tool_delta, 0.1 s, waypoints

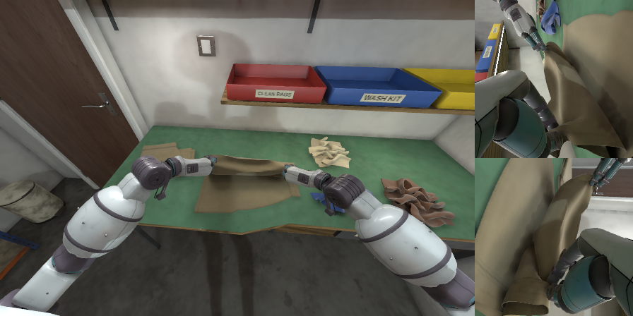R 256 557 467, 19 54 82, -97 -2 24, 0, tips 24 60 151, 29 79 153, 7 54 151. L -138 508 474, 4 54 84, -100 2 3, 0, tips 22 -51 151, 25 -70 155, 6 -64 153. Base. Head 6 46. Camera 1468, 0 72 70, 100 0 0

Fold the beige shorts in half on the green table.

R519498497499502500501t502524487i500482494m500495497 L538502489500501500500t504474488i504524490m501506497 B500500500 E500499
